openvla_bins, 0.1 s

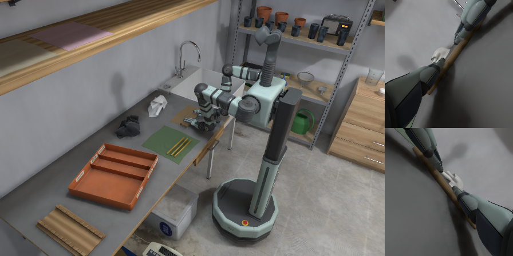R 74 -66 2038, -44 59 68, -82 -57 -5, 25, tips 47 87 63, 22 120 81, 4 129 86, -14 119 85. L 4 4 1946, -33 52 79, 63 74 -22, 25, tips 46 -87 62, 22 -120 81, 3 -129 86, -15 -122 82. Base. Camera 2039, 3 -78 -62

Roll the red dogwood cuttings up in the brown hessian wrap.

128 129 129 128 128 128 80 128 128 128 128 128 128 128 128 128 127 130 126 128 129 128 128 128 128 78 128 128 128 128 128 128 128 128 128 128 128 128 128 128 128
